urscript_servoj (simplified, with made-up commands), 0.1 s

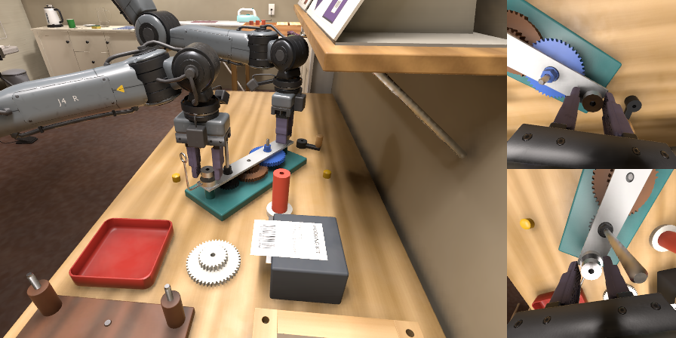R joints 7 5 -32 99 31 -104 95, 420 -104 91, 0 -1 -100, 100 -7 0, 37. L joints 31 -6 -10 60 -24 -91 18, 579 106 78, 0 0 -100, 29 96 0, 37. Torso joints 785. Base. Camera 560 -580 409, -8 84 -54, 100 9 0
right: servoj([0.1137, 0.0796, -0.5604, 1.7203, 0.5392, -1.8137, 1.6665])
right: rq_move(155)
left: servoj([0.5328, -0.1034, -0.1662, 1.0408, -0.4182, -1.5846, 0.3211])
left: rq_move(155)
set_torso([0.785])
set_base([0.000, 0.000, 0.0000])

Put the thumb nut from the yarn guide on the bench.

right: servoj([0.1505, 0.1085, -0.6370, 1.7035, 0.7335, -1.8255, 2.0272])
right: rq_move(141)
left: servoj([0.5680, -0.0891, -0.1472, 0.9931, -0.6374, -1.5661, 0.0455])
left: rq_move(141)
set_base([0.000, 0.000, -0.0001])
